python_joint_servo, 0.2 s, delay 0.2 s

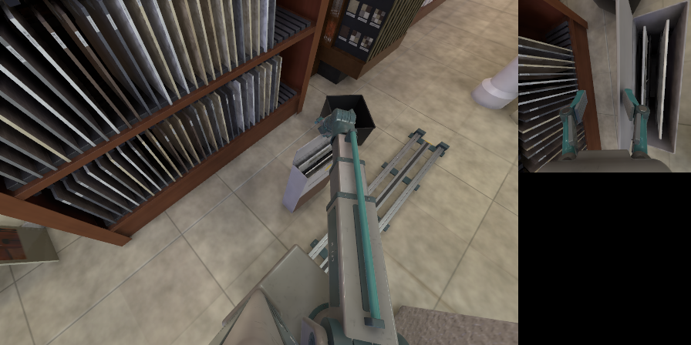R joints -37 84 101 86 8 -51 44, 650 482 688, 38 41 -83, -8 -88 -47, 60. Torso joints 449. Base. Camera -1 218 1421, 33 35 -88, 73 -68 0
arm.servo_j([-0.646, 1.474, 0.101, 0.086, 0.134, -0.893, 0.767])
arm.gripper.move(0.060)
torso.move(0.449)
base.move(0.000, 0.000, 0.000)

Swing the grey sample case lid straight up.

arm.servo_j([-0.626, 1.506, 0.092, 0.078, 0.104, -0.936, 0.756])
arm.gripper.move(0.055)
